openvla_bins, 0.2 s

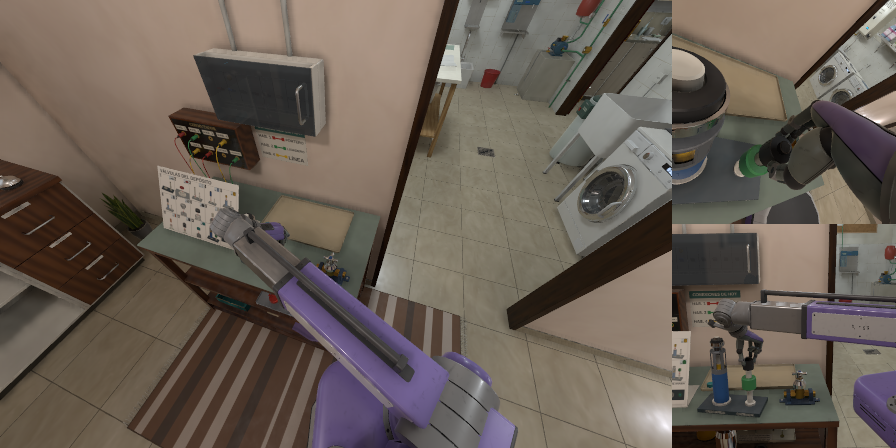R -214 71 822, 0 65 76, 81 -44 38, 32, tips 15 21 122, 24 68 123, 6 68 123, -8 28 65, -17 31 57. Base. Head 4 49. Camera 863, 0 -65 -76

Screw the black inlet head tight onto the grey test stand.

128 128 128 128 154 157 48 128 128 128 128 128 128 128 128 128 128 128 128 128 128 128 128 128 128 128 128
